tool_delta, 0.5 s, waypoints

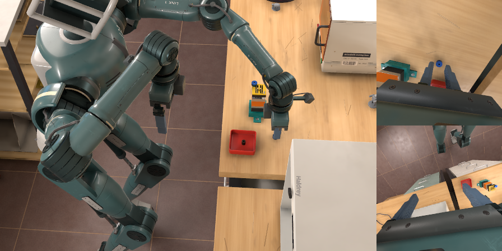R -95 1076 874, 0 100 0, 20 0 98, 110. L 208 1410 1051, 0 100 1, -5 1 -100, 28. Base. Camera 1448, -3 79 61, 100 4 0

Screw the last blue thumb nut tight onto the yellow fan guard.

R500500500 L499500518500500500500 B500500500
